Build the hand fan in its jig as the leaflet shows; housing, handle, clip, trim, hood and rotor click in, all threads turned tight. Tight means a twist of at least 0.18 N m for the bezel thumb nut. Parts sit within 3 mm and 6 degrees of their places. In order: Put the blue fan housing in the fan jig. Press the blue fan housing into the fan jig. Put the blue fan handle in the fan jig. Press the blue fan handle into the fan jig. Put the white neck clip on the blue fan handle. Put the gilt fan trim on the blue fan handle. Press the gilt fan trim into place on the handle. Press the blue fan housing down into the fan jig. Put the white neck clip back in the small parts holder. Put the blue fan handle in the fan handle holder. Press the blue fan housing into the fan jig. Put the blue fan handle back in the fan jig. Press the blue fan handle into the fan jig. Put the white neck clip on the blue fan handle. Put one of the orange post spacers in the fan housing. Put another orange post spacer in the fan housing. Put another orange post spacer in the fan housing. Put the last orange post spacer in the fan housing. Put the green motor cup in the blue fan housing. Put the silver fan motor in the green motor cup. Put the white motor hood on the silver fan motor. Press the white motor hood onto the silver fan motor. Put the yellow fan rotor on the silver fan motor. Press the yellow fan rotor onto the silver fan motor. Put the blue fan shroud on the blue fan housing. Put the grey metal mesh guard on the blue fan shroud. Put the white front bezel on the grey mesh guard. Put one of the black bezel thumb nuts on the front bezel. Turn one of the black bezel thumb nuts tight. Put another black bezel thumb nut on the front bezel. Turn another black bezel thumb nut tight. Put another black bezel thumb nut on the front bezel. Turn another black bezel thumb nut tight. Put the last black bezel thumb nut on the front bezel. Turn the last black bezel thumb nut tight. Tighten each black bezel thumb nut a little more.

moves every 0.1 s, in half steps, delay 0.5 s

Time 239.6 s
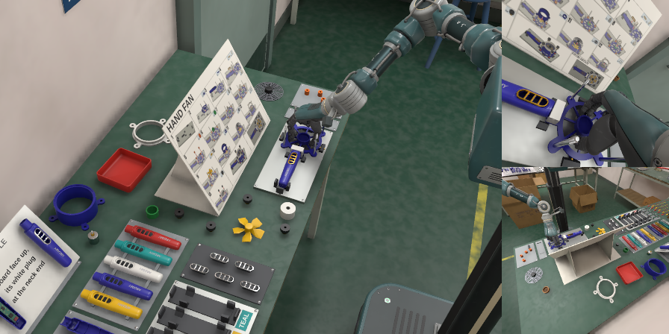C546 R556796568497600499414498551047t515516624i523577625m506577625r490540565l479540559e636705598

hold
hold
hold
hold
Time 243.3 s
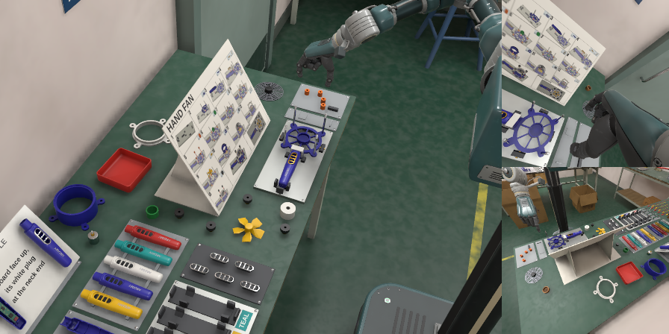C546 R560752587500600499412501547047t515504624i515588625m506544574r490540566l479540559e659686603

R479426415500494500500t500504500i500495500
R478430413500494500500t500504500
R479440411t500504500i500496500
R480476413500496500500t500504500i499496500e443466485
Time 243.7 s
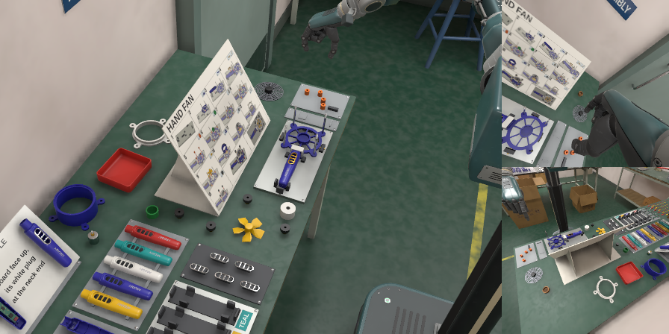C546 R560731590500600500410500543037t515510624i515580625m506544574r490540566l479540559e662681602

R482520423500496500500t500504500i499496500
R490566452t500504500i500496500
R497598481t500504500i500495500
R502612496t500504500i500495500
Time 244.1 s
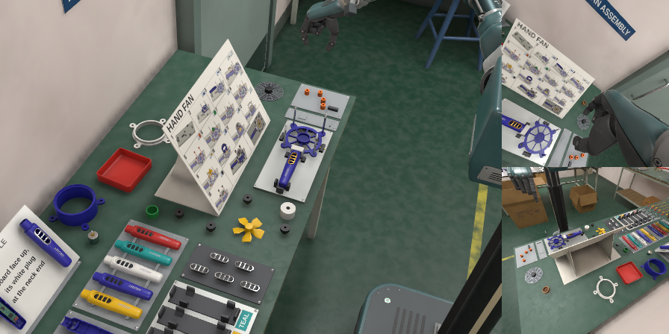C546 R555716573500600500408500540029t515515624i516574625m506544574r490540566l479540559e652675601

R503612499t500504500i500495500e495542507
R502610496t500504500i500495500e488540502
R502610494t500504500i500495500e488540502
R502612496t500504500i501495500e488542502
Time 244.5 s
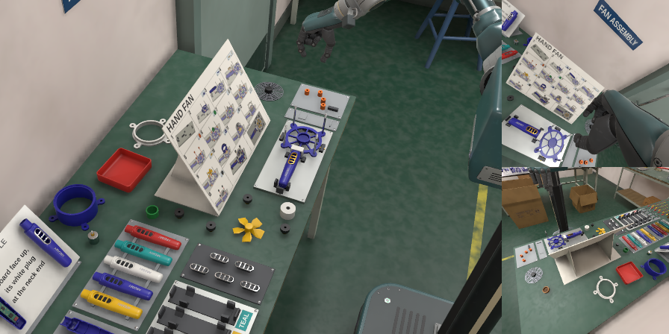C546 R551718559500600500407500537022t515520624i515570625m506543574r490540566l479540559e642671599

R503610499500500500500t500504500i501495500
R503610499t500504500i501495500
R502610496t500505500
R501610498t500505500i500498500e480552491
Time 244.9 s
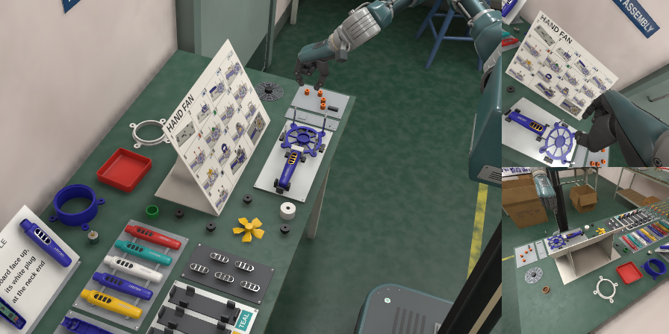C546 R552741559500600500407501537015t515524624i515564625m506543574r490540566l479540559e639680600

R501606498t500505500e479550489
R501588498t500505500e482540490
R503566497t500502499i500497499
R501542498t500508497i501491497m500500498r500500498l500500499
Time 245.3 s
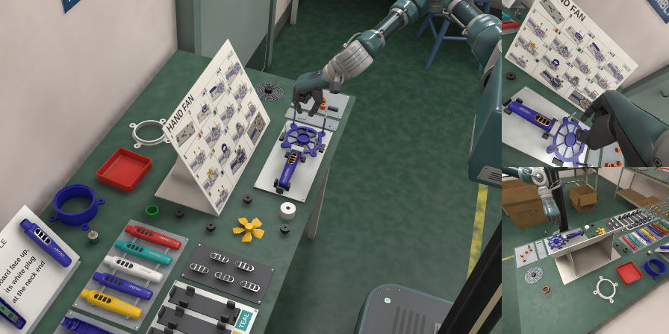C546 R552765559501600500407501537007t515529624i516558626m506543574r490540566l479540559e636689600

R502526496t500501500i500501500m500501500r500499500l500499501
Rt499500501m500500501r500500501
R501502498i499504501m500500501r500500501l500500501
hold
